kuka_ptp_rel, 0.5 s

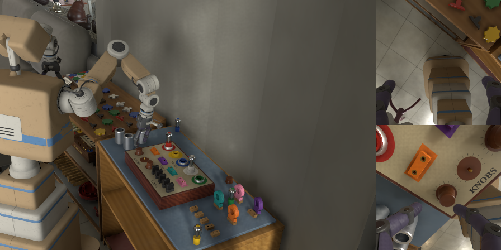R joints 121 3 107 127 67 15 -24, 253 -448 124, 4 16 -99, -97 23 0, 46, tips 0 -33 145, 0 30 146. L joints 132 -2 -113 80 -73 42 -99, 403 70 255, 0 0 -100, 0 -100 0, 126, tips 0 75 146, 0 -74 147. Torso joints 396. Base. Camera -1322 -980 1079, 87 18 -46, 23 -97 6

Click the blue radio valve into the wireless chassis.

R: PTP_REL {A1 -2.35, A2 -9.97, A3 4.89, A4 -19.09, A5 -5.46, A6 2.55, A7 11.11}
R: GRIP(52.1)
R: SET_index({index_x 0.0, index_y -2.1, index_z 0.1})
L: PTP_REL {A1 0.21, A2 -0.12, A3 0.06, A4 -0.09, A5 -0.11, A6 0.18, A7 0.00}
SET_torso({t1 -1.1})
